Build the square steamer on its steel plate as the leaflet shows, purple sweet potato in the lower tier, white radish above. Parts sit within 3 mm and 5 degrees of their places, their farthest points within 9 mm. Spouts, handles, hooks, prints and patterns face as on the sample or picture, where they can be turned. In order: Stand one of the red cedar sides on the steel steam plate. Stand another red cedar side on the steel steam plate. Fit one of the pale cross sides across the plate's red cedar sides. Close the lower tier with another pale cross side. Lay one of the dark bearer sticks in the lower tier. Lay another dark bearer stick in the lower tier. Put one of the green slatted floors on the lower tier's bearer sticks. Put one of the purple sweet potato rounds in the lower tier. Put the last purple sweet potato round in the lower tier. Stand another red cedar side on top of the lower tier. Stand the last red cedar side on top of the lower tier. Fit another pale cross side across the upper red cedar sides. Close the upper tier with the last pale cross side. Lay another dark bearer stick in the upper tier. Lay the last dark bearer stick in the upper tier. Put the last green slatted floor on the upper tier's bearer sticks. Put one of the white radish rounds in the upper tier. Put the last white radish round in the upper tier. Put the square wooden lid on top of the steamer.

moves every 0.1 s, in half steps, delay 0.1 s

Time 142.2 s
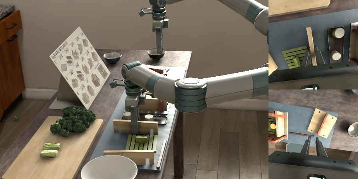C525 R521698777500600500520500598022e597629816 L488731644500600500520500598012e537656574

hold
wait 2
R499498480498512496500 L504480508
R495496458497526491500 L508464517e495482514
R493496439496536485500 L511446537e491470528
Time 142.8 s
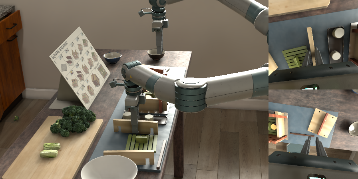C525 R521698775502600499526500596022e595628815 L489729646500600500520500598013e537655575

R490496433494540484500 L516438552e488466540
R491498431494542484500 L521428572e484460556
R491498431493542486500 L524422586
R491496431490542486500 L527418596
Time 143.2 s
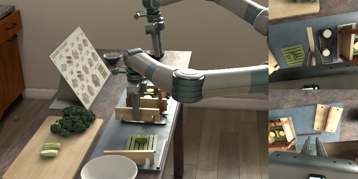C525 R519697763512599494549499587022e587628807 L491718656500600500520500598013e535648583

R489496430489542488500 L529418597
R488496429487542487500e463506463 L529418597
R486498428487542487540e465504462 L527418596
R488496429487542487540 L527424596
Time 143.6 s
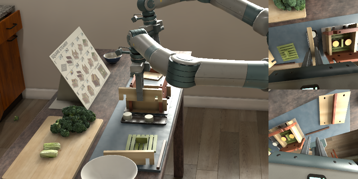C525 R517697751517597484570500572024e581628801 L496704673500600499520501598013e532641596

R486496428486542488540 L527434596e496462589
R486494428485542490540 L526462587e496476582
R486496428484542492540 L522492571e495492564
R484496427486542493529 L514518543
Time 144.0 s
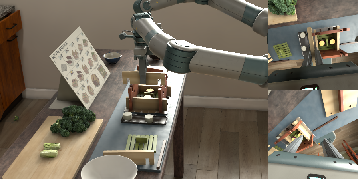C525 R514697738518594471585500552104e578629797 L500696689500600499521501598013e531635610

R484496427485542494500 L508528520
R483496426483542493500 L503522507
R483494426482542495500
R482494427482542495500
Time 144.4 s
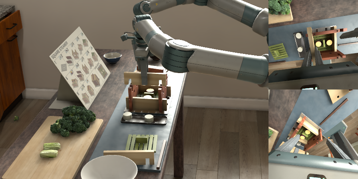C525 R510696726513590458596500528122e577630796 L500700692500600500520500598013e531637612

R482494427482542498500
R480494429481542499500
R480494429481540499500 L502498497
R479496431480540501500
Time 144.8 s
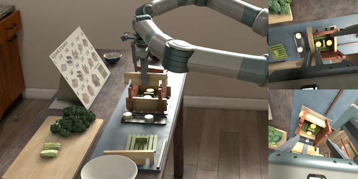C525 R507696713502585447600500504122e577630796 L501700692500600500520500598013e531637612

R480502433482540502500
R483512443486534503500
R487522458489526502500
R493532474
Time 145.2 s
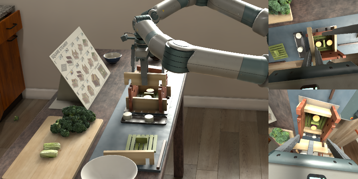C525 R503698703489580441598500482122e577630796 L501700692500600500520500598013e531637612

R498536489497508501500
R499536497
R503532499
R504530501
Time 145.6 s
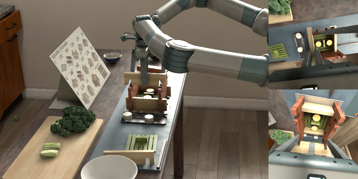C525 R503702702487578439598500479122e576632796 L501700692500600500520500598013e531637612

hold
hold
hold
hold
hold
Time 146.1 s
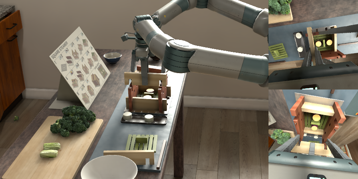C525 R503702702487578438598500479122e576633796 L501700692500600500520500598013e531638612

hold
hold
L498498499
hold
hold
hold
R500500500500500500500
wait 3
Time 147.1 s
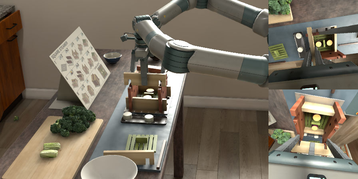C525 R502701702486577438598500479122e576633797 L500700692500600500520500598013e531638612

hold
R504498498500500500500
hold
hold
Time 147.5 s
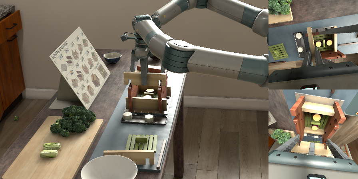C525 R502701702486577438598500479122e576633797 L500700692500600500520500598013e531637612

hold
hold
R503506499502500501504
R506522502504500501500
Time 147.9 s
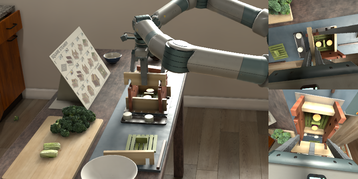C525 R502701702486577438598500479126e576633797 L500700692500600500520500598013e531637612

R508532503506498499500
hold
R506532502506498499500
hold
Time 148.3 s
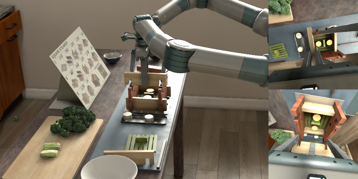C525 R502702702486577438598500479125e576633797 L501700691500600500520500598013e531637612

R506534502
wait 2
L500500500500502500500
L498504499
L498506499
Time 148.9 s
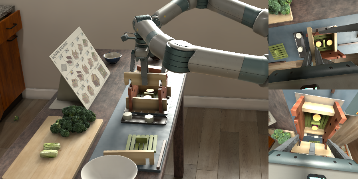C525 R502702702486577438598500479125e576634797 L501700692500600500521500598013e530638612

L500510500
L500516500
L500522500
L500526500
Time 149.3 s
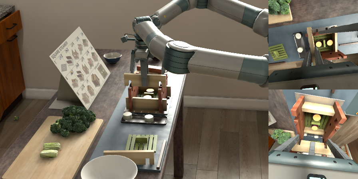C525 R502702702486577438598500479125e576634797 L500702691500600500521500598013e530639612

L500530500
L500534500500502500500
L500536500
L500534500
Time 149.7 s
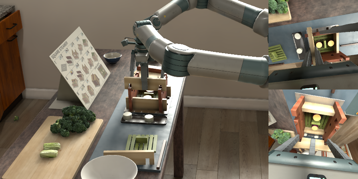C525 R502702702486577438598500479125e576634797 L500707691500600500522500598013e530642612

L500534500
L500534500
L500540500
L500544500
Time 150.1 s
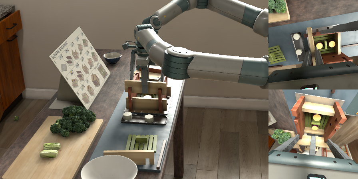C525 R502702702486577438598500479126e576634797 L501710691498600500522500598013e529645611

L499534502
Le499504504
hold
hold
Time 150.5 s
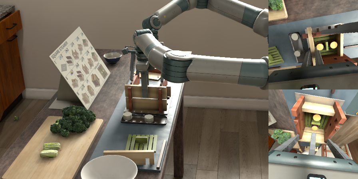C525 R502702702486577438598500479126e576634797 L501715691500600500522500598013e529646612

hold
hold
L499512502
L499518502
hold
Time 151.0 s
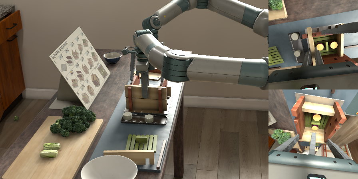C525 R502702702486577438598500479126e576634797 L501716691501600500522500598013e529647612

hold
R507520500 L499508502
R507506500 L500502500501500503510
R507494500 L500500500
R507484500
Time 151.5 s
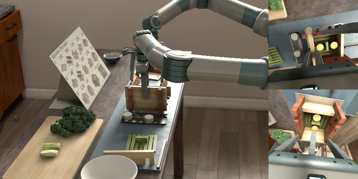C525 R502702702487578439598500479126e576633796 L500716691500600500522500598023e529647611

R507482500
L504494501
hold
hold
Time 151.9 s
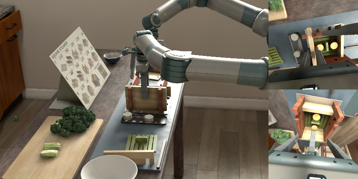C525 R503699702487579440598500479126e577631796 L500716692499600500522500598023e529646611

hold
L501500498
R503498499
hold
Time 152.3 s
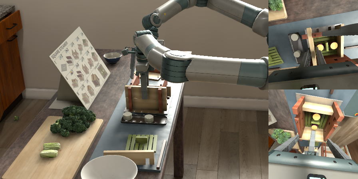C525 R503699702487579440598500479126e577631796 L500716692499600500522500598023e529646611

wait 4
R501500498
R499500497 L504500498
hold
hold
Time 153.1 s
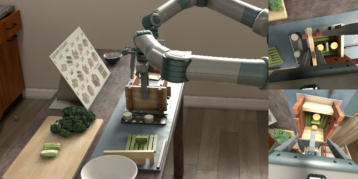C525 R503699702487579440598500479126e576631796 L500716691499600500522500598023e529646611

hold
R503498499
hold
R507492507503496499500 L503486499
R512480522506486499500 L503464499
R516474540510474500500 L503432499
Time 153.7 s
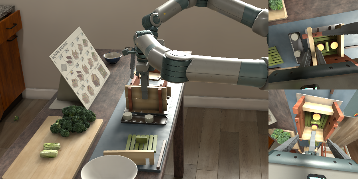C525 R503698703489580441598500482126e577631796 L500714691499600500522500598023e529646611

R522478556513466499500 L503406499e508452510
R525488563517460500500 L502386497e512440511
R526494568518458498500 L500374493e515434510
R526498568519458501460 L496392466500498500500e515448488
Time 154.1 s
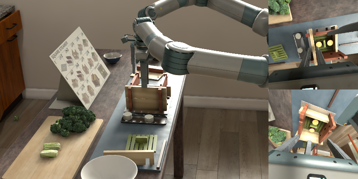C525 R507696714502585447600500504126e577631796 L500697691499600500522500598023e531636611

R526498568519458501460 L489428427e512470453
R525498570519458503460 L482474391500496500500e511498416
R523496569518458505460 L478506372500494500500e511516399
R521496569518458505500 L477526366501494498500e513528395
